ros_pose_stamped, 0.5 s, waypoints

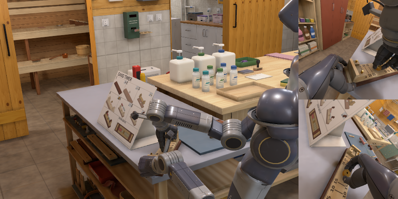R 595 -195 851, 1 -2 -100, 19 -98 2, 18, tips 15 31 124, 24 64 125, 6 64 125, -10 43 56, -22 42 51. L 571 -71 827, 15 -75 -64, -98 -20 0, 35, tips 15 -12 124, 15 -79 125, 6 -45 63, -10 -43 56, -22 -42 51. Base. Camera -52 979 1494, 49 -82 -31, -86 -50 -5
right_pose: {position: {x: 0.5951, y: -0.1954, z: 0.8511}, orientation: {x: 0.996, y: 0.093, z: 0.002, w: 0.011}}
right_gripper: {position: 0.0180}
right_thumb: {thumb_x: 0.0155, thumb_y: 0.0311, thumb_z: 0.1243}
right_index: {index_x: 0.0235, index_y: 0.0638, index_z: 0.1255}
right_middle: {middle_x: 0.0063, middle_y: 0.0644, middle_z: 0.1252}
right_ring: {ring_x: -0.0105, ring_y: 0.0426, ring_z: 0.0556}
right_little: {little_x: -0.0221, little_y: 0.0422, little_z: 0.0507}
left_pose: {position: {x: 0.5713, y: -0.0710, z: 0.8266}, orientation: {x: 0.702, y: -0.573, z: 0.328, w: 0.267}}
left_gripper: {position: 0.0350}
left_thumb: {thumb_x: 0.0154, thumb_y: -0.0124, thumb_z: 0.1244}
left_index: {index_x: 0.0151, index_y: -0.0794, index_z: 0.1254}
left_middle: {middle_x: 0.0060, middle_y: -0.0453, middle_z: 0.0625}
left_ring: {ring_x: -0.0103, ring_y: -0.0431, ring_z: 0.0557}
left_little: {little_x: -0.0222, little_y: -0.0421, little_z: 0.0506}
base: {forward: 0.0000, left: 0.0000, turn_left: 0.000}

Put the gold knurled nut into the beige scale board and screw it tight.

right_pose: {position: {x: 0.5958, y: -0.1963, z: 0.8511}, orientation: {x: 0.936, y: 0.352, z: 0.004, w: 0.018}}
right_gripper: {position: 0.0286}
right_thumb: {thumb_x: 0.0150, thumb_y: 0.0254, thumb_z: 0.1244}
right_index: {index_x: 0.0241, index_y: 0.0681, index_z: 0.1255}
right_middle: {middle_x: 0.0069, middle_y: 0.0690, middle_z: 0.1254}
right_ring: {ring_x: -0.0107, ring_y: 0.0428, ring_z: 0.0554}
right_little: {little_x: -0.0215, little_y: 0.0417, little_z: 0.0511}
left_pose: {position: {x: 0.5718, y: -0.0713, z: 0.8258}, orientation: {x: 0.702, y: -0.573, z: 0.328, w: 0.266}}
left_gripper: {position: 0.0197}
left_thumb: {thumb_x: 0.0160, thumb_y: -0.0336, thumb_z: 0.1214}
left_index: {index_x: 0.0173, index_y: -0.0589, index_z: 0.1222}
left_middle: {middle_x: 0.0060, middle_y: -0.0449, middle_z: 0.0627}
left_ring: {ring_x: -0.0107, ring_y: -0.0426, ring_z: 0.0555}
left_little: {little_x: -0.0217, little_y: -0.0417, little_z: 0.0509}
